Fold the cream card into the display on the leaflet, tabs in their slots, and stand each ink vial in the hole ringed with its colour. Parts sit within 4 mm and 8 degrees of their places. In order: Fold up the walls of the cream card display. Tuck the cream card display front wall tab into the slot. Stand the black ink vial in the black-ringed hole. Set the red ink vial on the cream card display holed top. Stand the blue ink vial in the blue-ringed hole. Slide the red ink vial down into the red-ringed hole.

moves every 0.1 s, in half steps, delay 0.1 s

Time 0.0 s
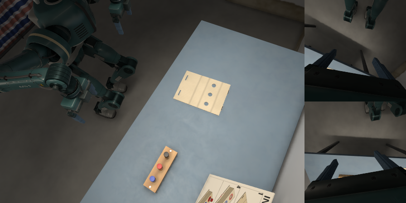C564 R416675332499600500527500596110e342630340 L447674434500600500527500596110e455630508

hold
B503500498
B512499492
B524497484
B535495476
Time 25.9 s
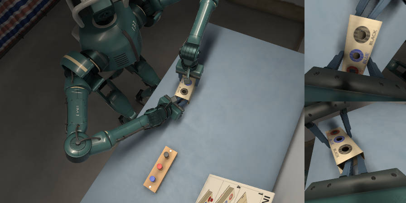C564 R509724360563550559569499427014e415667291 L516721379501600498409502542067e541642446

hold
L500514500
L500512500502502503506
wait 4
L500512500502500503492
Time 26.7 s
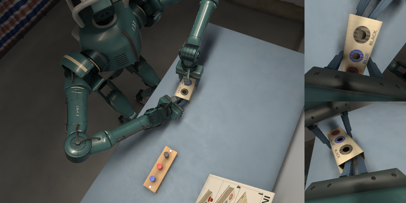C564 R509724360563550559569499427014e415668291 L516722379501600499409502542067e541642446

L502512499503500500490
hold
L502514499501500502500
L502518499
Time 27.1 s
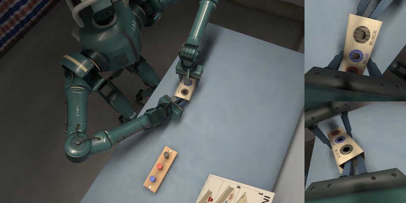C564 R509724360563550559569499427014e415667291 L516722379503600498409503542066e541642446

L502520499503500500500
L502526499
L502530499501500502500
L502534499
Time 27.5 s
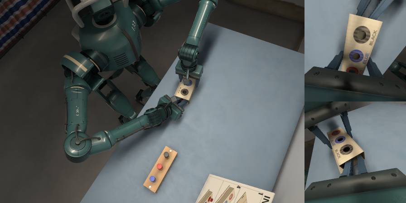C564 R509724360563550559569498427014e416667291 L516722379504600497409505541067e540642446

L502536499503502500500
L503534500503502500500
hold
hold
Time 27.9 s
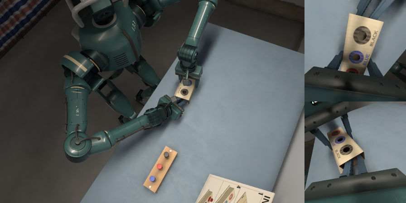C564 R509724360563550559569498427014e416667291 L516723378505600497409506541066e541642445

R487522492e504476502 L498516501505502506512
R481500484e487466500 L497506502507502510500
R466492468e460482497 L497502502
R457478460495498504500e439492496 L499492498
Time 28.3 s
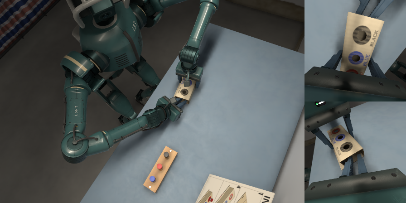C564 R505724357561554558569501428014e411665291 L516724379501600500409501542078e541643445

R466446468492498506500e451460502
R485416484487498512500e481424512 L500492500501500502503
R494406489482496516500 L501470502
R491412484479492516503 L503438500
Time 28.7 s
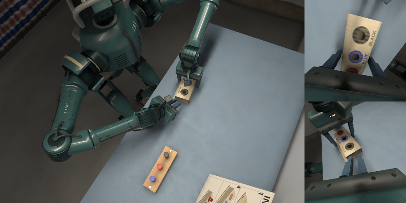C564 R500708352555563554570499429014e403653292 L516720379500600501409500542081e540642446

R488436471477484512500 L505416504
R488462461477478510505 L513412510e487464532
R488482457478472507500 L540434527500500500500e496478551
R486492455478470507503 L569460546e506500568
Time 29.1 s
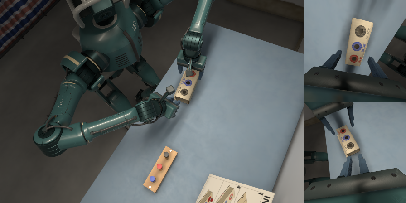C564 R497698344542576550581494441020e403647294 L520703381500600500409500542081e539636454

R488498454478472507500 L583480558e508514574
R487502452476472505503 L586486558e506518571
R487500452478470504500 L585486556e504520565
R487500452478472504504 L585488556e502520559
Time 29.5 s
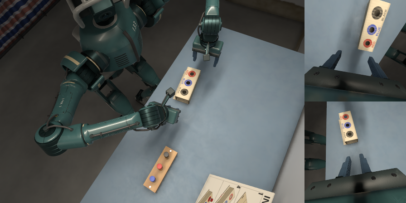C564 R494698334529585544592489462026e405646294 L538699394500600500409500542081e540639469

R487500452478472507500 L586490558e498518554
R488500451478472507500 L586488558e497518550
R488500451476472505500 L585488556e497516542
R488500451478472504506 L580490553e497514532
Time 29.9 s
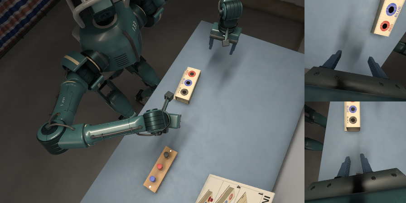C564 R492697323517593534598488484030e408644295 L557696406500600500409500542081e540643480

R488500451478472504500 L550492533
R487500450476472505500 L518498511
R488500447476470505500 L502500499499500498500
R488504444478470507504
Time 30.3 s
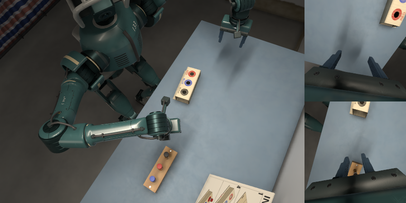C564 R489697312508598521599491508036e410643296 L563695411500600500409500542081e539644482

R487508442478472507500
R486512438478472504500e501496502
R486518431478472504500e498498501
R487522432478474504500
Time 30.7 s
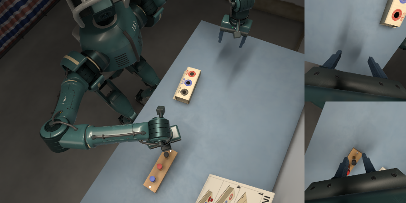C564 R486699298501600506595497530040e410643296 L563695411500600500409500542081e539644482

R492516456487484502500
hold
hold
hold
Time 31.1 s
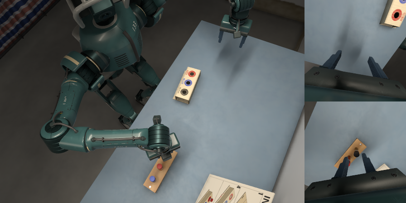C564 R485701293499600500593500537040e410644296 L563695411500600500409500542081e539644482

hold
hold
R501500502
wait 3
R503526498
R508550497
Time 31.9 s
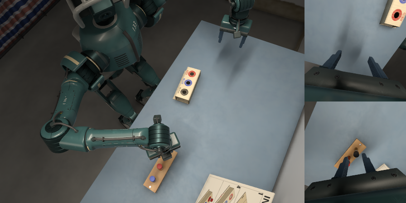C564 R485703293500600500593500537040e411644296 L563695411500600500409500542081e539644482

R505552496
R503538498
R500522500
R500508500
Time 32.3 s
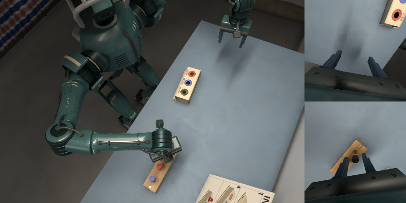C564 R486712292500600500593500537040e412648295 L563695411500600500409500542081e539644482

hold
R500500500500500500472
hold
hold
